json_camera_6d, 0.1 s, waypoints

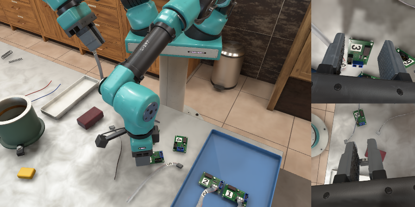R -167 -169 658, 54 74 40, -17 56 -81, 16. L -39 139 669, 1 73 69, -14 -68 72, 52. Camera 1395, -1 -73 -68
{"right": {"position": [-0.167, -0.169, 0.658], "rotation": [0.826, -0.365, -0.430, -0.175, 0.560, -0.810], "gripper": 0.016}, "left": {"position": [-0.039, 0.139, 0.669], "rotation": [-0.990, 0.101, -0.098, -0.140, -0.678, 0.721], "gripper": 0.052}}

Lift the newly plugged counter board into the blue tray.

{"right": {"position": [-0.166, -0.168, 0.658], "rotation": [0.825, -0.361, -0.435, -0.180, 0.562, -0.808], "gripper": 0.007}, "left": {"position": [-0.038, 0.149, 0.675], "rotation": [-0.991, 0.098, -0.095, -0.136, -0.681, 0.720], "gripper": 0.050}}
